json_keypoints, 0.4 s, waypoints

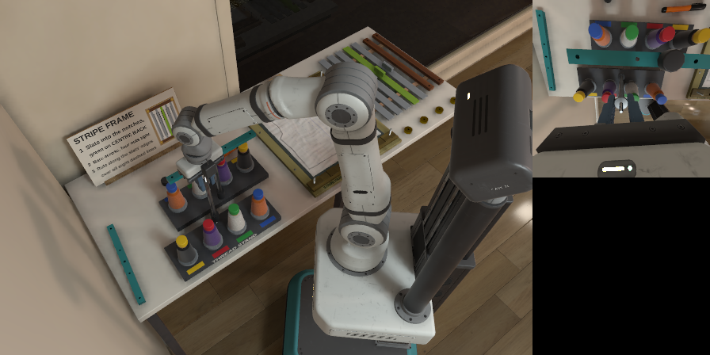R 471 -79 1034, -1 0 -100, -66 -75 0, 21. Base. Camera 213 562 1998, 9 -57 -82, -99 -10 -4
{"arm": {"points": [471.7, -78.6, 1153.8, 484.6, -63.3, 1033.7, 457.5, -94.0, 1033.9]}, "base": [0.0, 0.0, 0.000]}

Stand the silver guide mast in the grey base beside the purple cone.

{"arm": {"points": [472.2, -77.8, 1144.4, 478.1, -70.3, 1024.4, 464.9, -85.3, 1024.5]}, "base": [-0.1, 0.0, 0.000]}
